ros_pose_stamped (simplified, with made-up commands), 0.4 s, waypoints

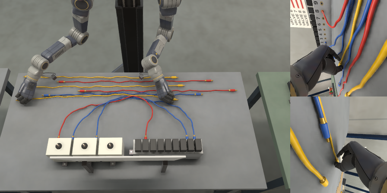R 450 -579 11, 13 -73 -67, 99 14 4, 7, tips 13 31 124, 15 63 125, 7 43 74, -10 41 66, -22 39 60. L 451 236 11, 14 72 -67, -99 15 -4, 7, tips 13 -31 124, 15 -63 125, 6 -44 74, -10 -40 66, -22 -39 59. Base. Camera 1076 81 1202, -47 1 -88, 1 100 0
right_pose: {position: {x: 0.4498, y: -0.5790, z: 0.0114}, orientation: {x: 0.605, y: 0.686, z: -0.250, w: 0.318}}
right_gripper: {position: 0.0071}
right_thumb: {thumb_x: 0.0129, thumb_y: 0.0312, thumb_z: 0.1241}
right_index: {index_x: 0.0151, index_y: 0.0632, index_z: 0.1254}
right_middle: {middle_x: 0.0067, middle_y: 0.0434, middle_z: 0.0739}
right_ring: {ring_x: -0.0098, ring_y: 0.0405, ring_z: 0.0661}
right_little: {little_x: -0.0215, little_y: 0.0393, little_z: 0.0596}
left_pose: {position: {x: 0.4513, y: 0.2357, z: 0.0115}, orientation: {x: -0.602, y: 0.689, z: 0.247, w: 0.319}}
left_gripper: {position: 0.0072}
left_thumb: {thumb_x: 0.0128, thumb_y: -0.0312, thumb_z: 0.1242}
left_index: {index_x: 0.0152, index_y: -0.0629, index_z: 0.1255}
left_middle: {middle_x: 0.0062, middle_y: -0.0439, middle_z: 0.0743}
left_ring: {ring_x: -0.0098, ring_y: -0.0401, ring_z: 0.0657}
left_little: {little_x: -0.0215, little_y: -0.0388, little_z: 0.0594}
base: {forward: 0.0000, left: 0.0000, turn_left: 0.000}

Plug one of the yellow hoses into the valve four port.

right_pose: {position: {x: 0.4492, y: -0.5790, z: 0.0076}, orientation: {x: 0.606, y: 0.687, z: -0.250, w: 0.313}}
right_gripper: {position: 0.0000}
right_thumb: {thumb_x: 0.0149, thumb_y: 0.0390, thumb_z: 0.1248}
right_index: {index_x: 0.0162, index_y: 0.0546, index_z: 0.1256}
right_middle: {middle_x: 0.0066, middle_y: 0.0435, middle_z: 0.0740}
right_ring: {ring_x: -0.0098, ring_y: 0.0406, ring_z: 0.0662}
right_little: {little_x: -0.0213, little_y: 0.0391, little_z: 0.0597}
left_pose: {position: {x: 0.4507, y: 0.2360, z: 0.0076}, orientation: {x: -0.602, y: 0.690, z: 0.248, w: 0.315}}
left_gripper: {position: 0.0000}
left_thumb: {thumb_x: 0.0151, thumb_y: -0.0389, thumb_z: 0.1245}
left_index: {index_x: 0.0162, index_y: -0.0544, index_z: 0.1256}
left_middle: {middle_x: 0.0059, middle_y: -0.0440, middle_z: 0.0746}
left_ring: {ring_x: -0.0099, ring_y: -0.0401, ring_z: 0.0659}
left_little: {little_x: -0.0213, little_y: -0.0388, little_z: 0.0595}
base: {forward: 0.0002, left: 0.0001, turn_left: 0.000}
